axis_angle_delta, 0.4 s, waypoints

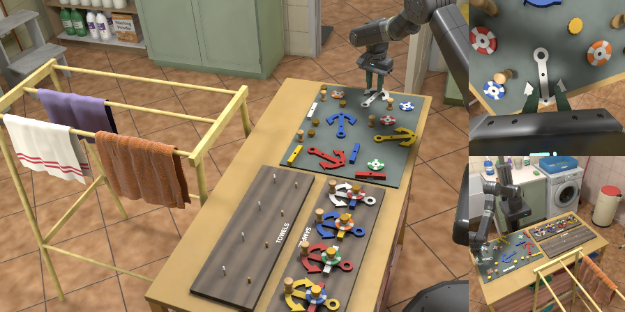R 515 -484 51, 0 0 -100, 95 -30 0, 30. Base. Camera 199 1127 1109, 39 -67 -64, -90 -41 -12

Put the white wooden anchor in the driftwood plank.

position: -0.3 1.3 -2.7
base: 0.0 0.0 0.0
